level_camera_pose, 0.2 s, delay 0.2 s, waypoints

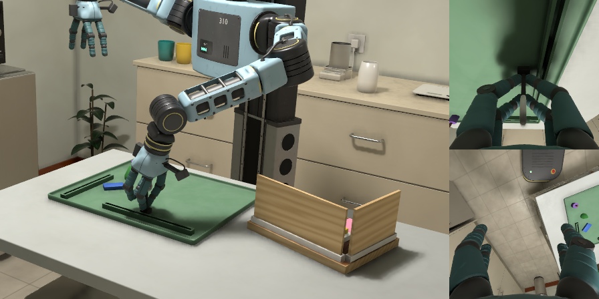R -374 283 1751, 0 100 0, 63 0 -78, 112, tips 19 -66 131, 19 66 131, -19 66 131, -19 -66 131. L -159 540 1279, -27 95 14, -47 0 -88, 2, tips 19 8 131, 19 -10 131, -19 -6 130, -19 5 130. Base. Camera 577, 2 31 95, 100 -6 0
R406571688500600500563500422112t500500500i500500500m500500500r500500500 L460635570473595514453500412002t500500500i500500500m500500500r500500500 B500500500

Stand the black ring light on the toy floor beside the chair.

R407571688 L461630570473595515453500412000t500489495i500517492m500512494r500488493
